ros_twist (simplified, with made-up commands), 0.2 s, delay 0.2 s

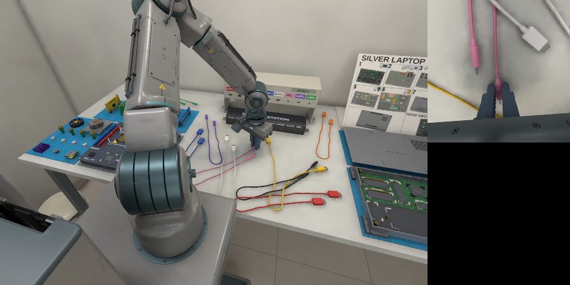R 489 -135 14, 12 -8 -99, 53 85 0, 9. Base. Camera -144 -176 550, 73 24 -64, 29 -96 -3

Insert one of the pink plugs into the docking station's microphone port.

twist: {linear: {x: 0.105, y: -0.227, z: 0.047}, angular: {x: 0.01, y: 0.01, z: 0.82}}
gripper: {position: 0.000}
cmd_vel: {linear: {x: 0.000, y: 0.000}, angular: {z: 0.00}}
